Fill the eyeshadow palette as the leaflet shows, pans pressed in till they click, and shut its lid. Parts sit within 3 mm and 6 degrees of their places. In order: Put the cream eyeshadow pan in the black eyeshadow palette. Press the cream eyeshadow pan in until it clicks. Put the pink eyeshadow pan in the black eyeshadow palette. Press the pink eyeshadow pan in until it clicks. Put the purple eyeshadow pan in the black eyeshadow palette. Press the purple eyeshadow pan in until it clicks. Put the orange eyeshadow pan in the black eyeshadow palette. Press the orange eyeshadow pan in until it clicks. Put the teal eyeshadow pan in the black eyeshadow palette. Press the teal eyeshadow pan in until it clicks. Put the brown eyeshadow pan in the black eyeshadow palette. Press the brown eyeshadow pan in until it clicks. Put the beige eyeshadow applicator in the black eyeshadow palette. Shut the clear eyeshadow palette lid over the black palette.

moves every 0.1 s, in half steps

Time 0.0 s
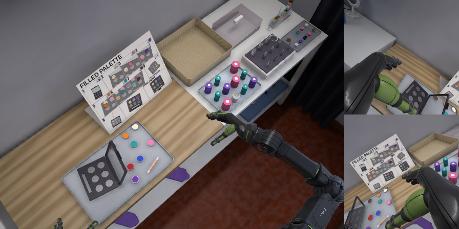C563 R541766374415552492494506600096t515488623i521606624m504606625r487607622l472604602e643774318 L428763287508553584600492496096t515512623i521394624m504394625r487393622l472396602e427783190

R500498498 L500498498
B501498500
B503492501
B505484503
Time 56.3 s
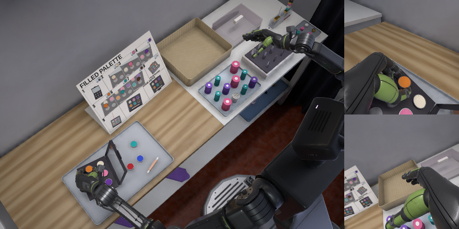C563 R587766473417552480481506598096t515488623i521606624m504606625r487607622l472604602e696774432 L416828353496572569600500506015t516474624i515433625m506455564r490458558l478459552e505792276

L502498500
hold
hold
L502496500
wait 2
L502506506
L502516512
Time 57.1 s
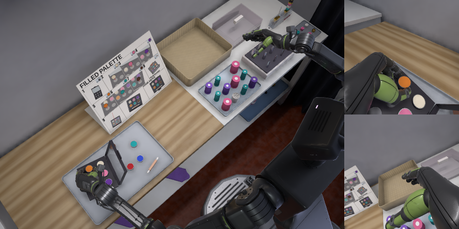C563 R587766473417552480481506598096t515488623i521606624m504606625r487607622l472604602e696774432 L416828353496572569600500506015t516474624i515433625m506455565r490458558l478459552e505792277

L502520510
L500516504
L500512502
L502510498
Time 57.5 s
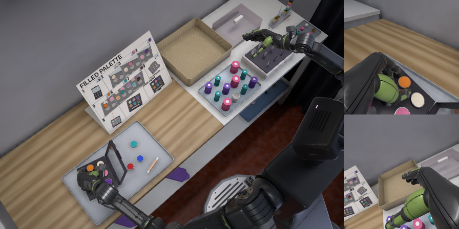C563 R587766473417552480481506598096t515488623i521606624m504606625r487607622l472604602e696774432 L416832355496572569600500505015t516474624i515433625m506455565r490458558l478459552e505794280

L502506498
hold
hold
hold
Lt500497500i501503500
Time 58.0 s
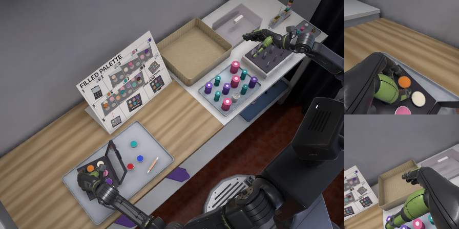C563 R587766473417552480481506598096t515488623i521606624m504606625r487607622l472604602e696774432 L416834355496572569600500506015t516474624i515433625m506455565r490458558l478459552e505794280

Lt501500500i500501500
Lt500502500i500498500
Lt500504500i500497500
Lt500503500
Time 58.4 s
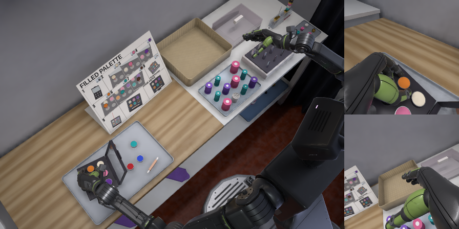C563 R587766473417552480481506598096t515488623i521606624m504606625r487607622l472604602e696774432 L416834355496572569600500506019t516477625i515430625m506455565r490458558l478459552e505794280

Lt500502500m500500501r500500501l500500501
Li500499500m500501505r500501504
Lt499500500i500499500m500500506r500501505l501503503
L500496498m500500506r500501505l501502504
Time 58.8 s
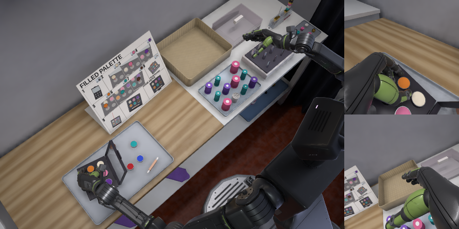C563 R587766473417552480481506598096t515488623i521606624m504606625r487607622l472604602e696774432 L416833355496572569600500506021t516478625i515428625m506456570r490459562l479460555e505794280

L500494498m500500502r500501503l500501503
L502490500m500500502r500500502l500500502
L502484500m500500502r500500502l500500502
L502482498t500494500i500505500m500500503l501500503
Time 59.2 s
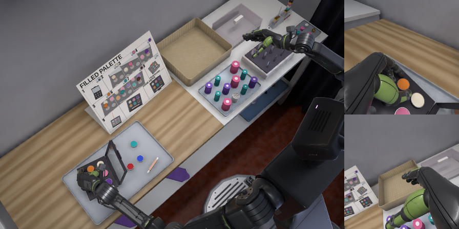C563 R587766473417552480481506598096t515488623i521606624m504606625r487607622l472604602e696774432 L416831355496572569600500506021t515478625i515428625m507456573r490460565l479461558e505794280

L500484498
L500488498t500494500i500505500
Lt500495500i500506500
L502494498t500495500i500505500
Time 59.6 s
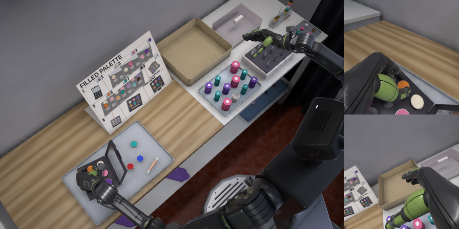C563 R587766473417552480481506598096t515488623i521606624m504606625r487607622l472604602e696774432 L415830355496572569600500506010t515471625i515435626m507456574r490460566l479461560e505793279

L502494500t500496500i501506500
Lt500495500i501506500
L502498500t500495500i501506500
L502502498t499495500i500506500
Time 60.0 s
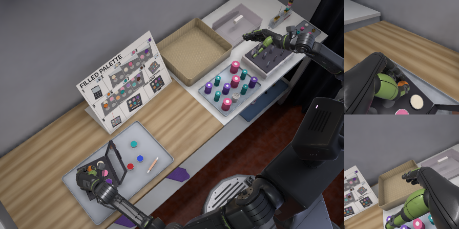C563 R587766473417552480481506598096t515488623i521606624m504606625r487607622l472604602e696774432 L415829355496572569600500506001t515465625i516442626m507456574r490460566l479461560e505793279

L502504498t499495500i500506500
L502506500t500495500i501506500
L502508500t500495500
L502510498t501497499i501504499
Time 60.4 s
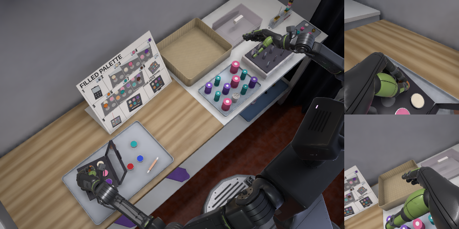C563 R587766473417552480481506598096t515488623i521606624m504606625r487607622l472604602e696774432 L415831355496572569600501505000t515460625i517447626m507456574r490460566l479461560e505794279

L502512498t501492497i501509497m500500498r500500499l500500499
L502516498t501488495i502513495m500500497r500500497l500500497
L502518498t500486495i502515494m500500497
L500522500498500498500m500500497r500500497
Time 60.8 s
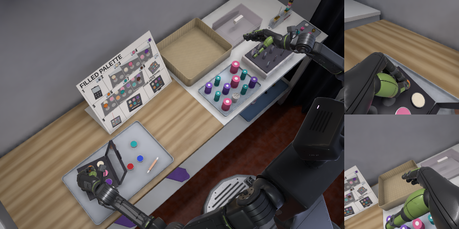C563 R588766473417551480481506598096t515488623i521606624m504606625r487607622l472604602e696774432 L416832355495571570600501506000t518460624i517450625m507456571r491460563l479461557e505794280

L500526500m500500497r500500497l501500498
L502528500m500500497l501499498
L502526498m500500497r500500497l501499498
Lm500500497r499500497l500500498
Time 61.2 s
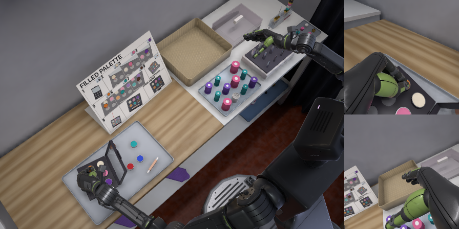C563 R588766473416551480481506598096t515488623i521606624m504606625r487607622l472604602e696774432 L415832355495571570600501506000t518460625i517450625m507456568r491460560l479460555e505794280

Lm500500497l500500498
Lm500500497r500499497l500500498
L502516500m500500497r500499498l500499498
L502498500r500499498
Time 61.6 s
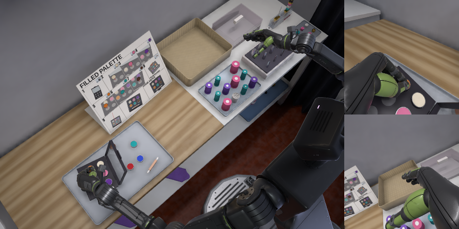C563 R588766473417551480481506598096t515488623i521606624m504606625r487607622l472604602e696774432 L416832355496571570600500506000t518459624i517450625m507456564r490459557l479459552e505794280

L504478500t498489496i502509496m500500499r499500500
L506458496t498503499i500496500m500500504r500500503l501501502
L514436496t499519501i499480501m500500506r500498505l501501505
L528420504t499524500i498476500m500500506r500501507l500501504e496474466
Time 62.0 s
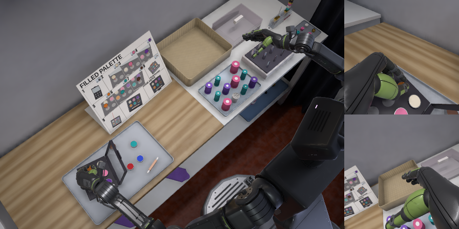C563 R587766473417552480481506598096t515488623i521606624m504606625r487607622l472604602e696774432 L417823355496572569600500506005t515468625i516439626m507456568r490458561l479460555e505792276

L538410516i498479500r500501505
L548412526m500500502l500500502
L556418534t500503500m500500505r500500502
L562424540500500500500l500500502
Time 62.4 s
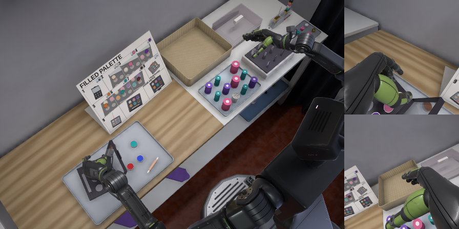C563 R587766473417552480481506598096t515488623i521606624m504606625r487607622l472604602e696774432 L428805360495572569600500506028t515483624i515424625m507456573r490460565l479460558e504788271

L568430544500498500500l500500502
L574442548
L582460552498500498500
L588478552l500501501
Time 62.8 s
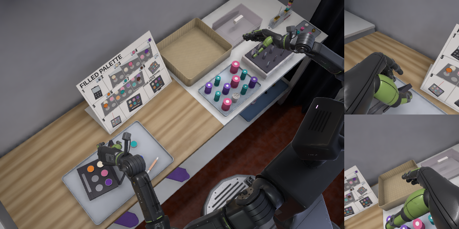C563 R587766473417552480481506598096t515488623i521606624m504606625r487607622l472604602e696774432 L445794371494573568600500508028t515483624i515424625m507456575r490460566l478460559e503788275

L590500552
L586524548500500500500e510530526
L578548542
L568566536
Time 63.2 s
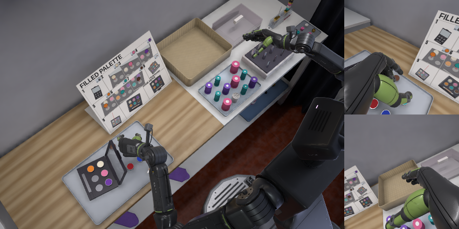C563 R587766474417552480481506598096t515488623i521606624m504606625r487607622l472604602e696774432 L462801381494573568600500509028t515483624i515424625m507456575r490460566l478461560e505795280

L554580530
L536592522
L516592514e532534498
L500584506502500500500e524524496
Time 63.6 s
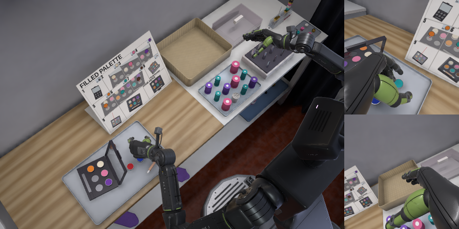C563 R587766474417552480481506598096t515488623i521606624m504606625r487607622l472604602e696774432 L468820385494572569600500508028t515483624i515424625m507456575r490460566l478461560e513804282

L490564502e518516496
L486544498
L488522496
hold
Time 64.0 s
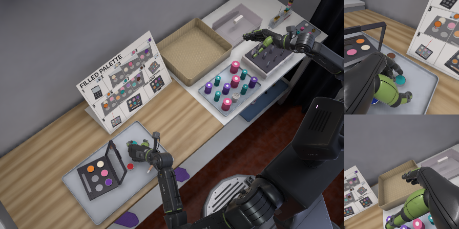C563 R587766474417552480481506598096t515488623i521606624m504606625r487607622l472604602e696774432 L466828386494572569600500508028t515483624i515424625m507456575r490460566l478461560e515807281

L500500498
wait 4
L498496498
hold
hold
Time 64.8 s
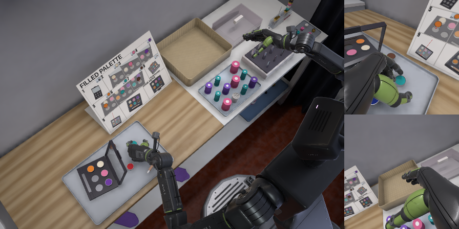C563 R587766474417552480481506598096t515488623i521606624m504606625r487607622l472604602e696774432 L466828386494572569600500508028t515483624i515424625m507456575r490460566l478461560e515807282

hold
L492508496
L482516494
L478524494
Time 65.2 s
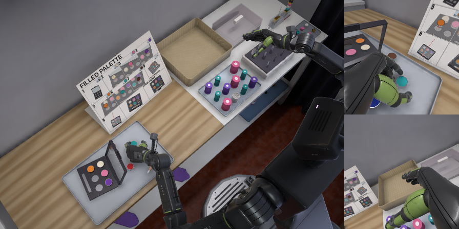C563 R587766474417552480481506598096t515488623i521606624m504606625r487607622l472604602e696774432 L463831385494572569600500508028t515483624i515424625m507456575r490460566l478461560e515807282

L478526494
L486522496
L494516498
hold
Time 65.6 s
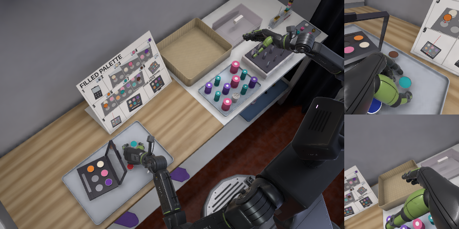C563 R587766474417552480481506598096t515488623i521606624m504606625r487607622l472604602e696774432 L460836385494572569600500508028t515483625i515424625m507456575r490460566l478461560e516807282

L500500498
Lt500494500i500506500
Lt500488500i500512500
Li500512500
Lt500496499i501505499m500500499l501500499
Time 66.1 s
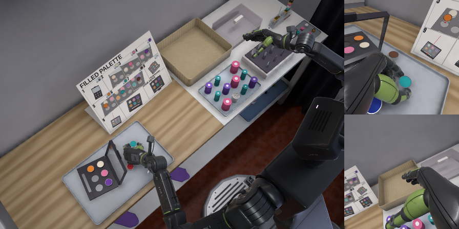C563 R587766473417552480481506598096t515488623i521606624m504606625r487607622l472604602e696774432 L460836385494572569600500508016t515474625i515431626m507456575r490460566l478461560e516807282

Lt500492498i501509498m500500497r500500498l501499498
Lt501487497i502514496r500500497l501499497
Lt500491498i501509498m500500497
Lt500495499i501505499m500500497r500500497l500500497
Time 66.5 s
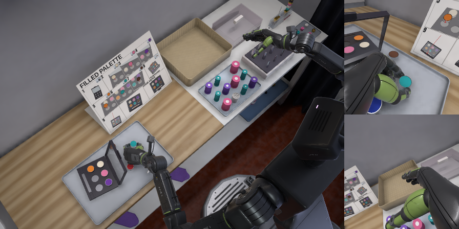C563 R587766473417552480481506598096t515488623i521606624m504606625r487607622l472604602e696774432 L460836385494572569600500508014t516474624i515433625m507456571r490460563l479460557e516807282

Lm500500497r500500497
Li500505499m500500497l500500498
Lm500500497r500499498l500499498
L502496498
L506486498
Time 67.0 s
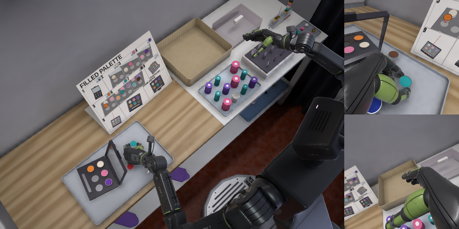C563 R587766474417552480481506598096t515488623i521606624m504606625r487607622l472604602e696774432 L461836385494572569600500508015t516474624i515432625m507456567r490459560l478460554e516807282

L512470498
L520446494500498500500
L526426488e484482488
L526410480498496500500t500494499i501506499m500500499r500499499e478472484
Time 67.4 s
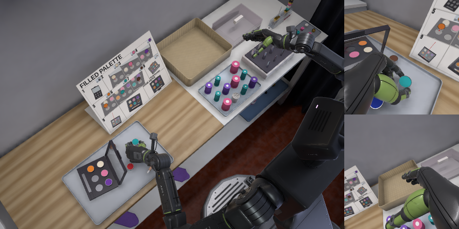C563 R587766474417552480481506598096t515488623i521606624m504606625r487607622l472604602e696774432 L464825383493572569600500510015t516474624i515432625m507456567r490459560l478459554e514805280

L518398470498494500500t500493498i501507498l500500499
L502398462t500491498i501509498m500500498r500499498l500499498
L486404454500498500500t500490498i501510498m500499498r499499498
L462418444t501489497i502511497m500499498r499499498
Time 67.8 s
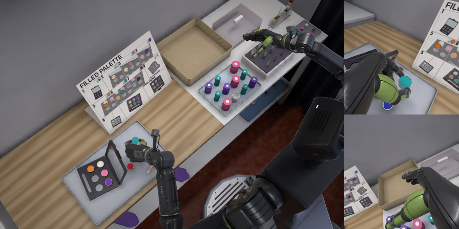C563 R587766474417552480481506598096t515488623i521606624m504606625r487607622l472604602e696774432 L465804376491573568599501513014t515474624i515433625m507456565r490458558l478459552e509797276

L440436438t500493498i501507498m500499498l500500499e478442450
L424460434502502500500t501494499i501505499
L416482434502504500500t501495499m500501501l501500500
L412506436502504500500r500500501l501500501
